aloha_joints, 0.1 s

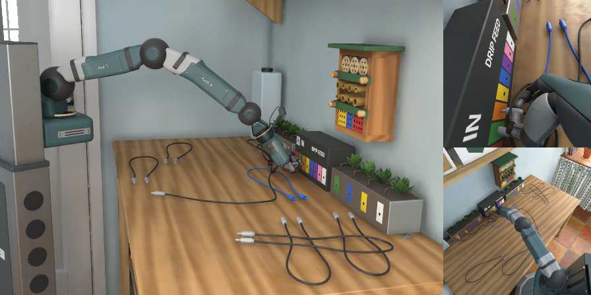R joints 48 66 61 16 108, 612 -566 38, 84 -8 -53, -45 -63 -63, 2, tips 17 35 107, 18 57 109, 6 45 63. Torso joints 649. Base. Camera -735 -1617 479, 67 71 -22, 73 -69 2
[0.833, 1.151, 1.067, 0.281, 1.884, 0.02, 0.017, 0.035, 0.107, 0.018, 0.057, 0.109, 0.006, 0.045, 0.063, 0.649, 0.000, 0.000, 0.000]

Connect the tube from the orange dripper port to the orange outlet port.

[0.831, 1.167, 1.033, 0.302, 1.885, 0.00, 0.018, 0.040, 0.105, 0.020, 0.051, 0.105, 0.006, 0.045, 0.063, 0.649, 0.000, 0.000, 0.000]
